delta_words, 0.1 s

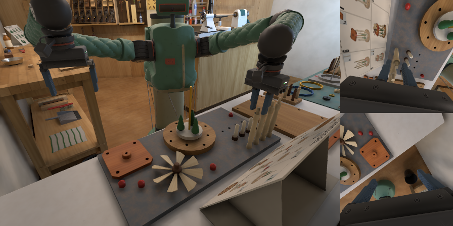R -292 216 527, 0 100 0, -98 0 -22, 110. L 287 299 539, 0 100 0, -55 0 83, 31. Camera 1287, -1 50 87, 100 2 0

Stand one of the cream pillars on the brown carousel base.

R right 0 tipaway 0 L down 5 away 1 tipaway 0
